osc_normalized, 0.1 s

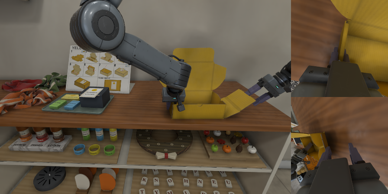R 248 -257 61, 20 62 -76, 1 -78 -63, 58. L 229 127 25, 53 2 -85, 4 -100 0, 13. Base. Camera -456 219 383, 91 4 -41, 4 -100 -1

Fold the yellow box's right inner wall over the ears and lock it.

[0.000, 0.000, 0.000, 0.000, 0.000, 0.000, -0.23, 0.000, 0.000, 0.000, 0.000, 0.000, 0.000, 0.83, 0.000, 0.000, 0.000]
